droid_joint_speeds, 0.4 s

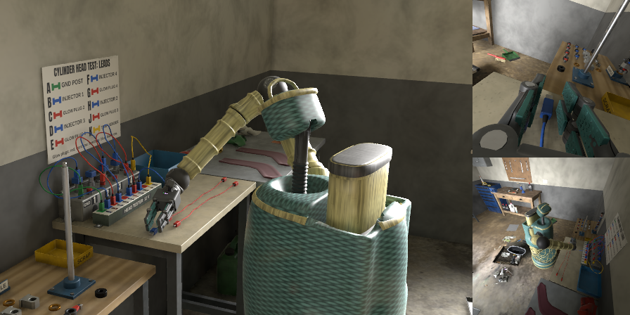R joints 140 27 37 125 46 -42 52, 513 100 836, -30 89 -34, 95 32 -1, 29. Torso joints 319. Base. Camera -654 1433 1561, 52 -81 -27, -84 -55 2

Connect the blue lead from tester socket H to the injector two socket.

[-0.01, 0.00, 0.00, 0.00, 0.00, 0.01, -0.01, 0.74, 0.000, 0.000, 0.000, 0.000]
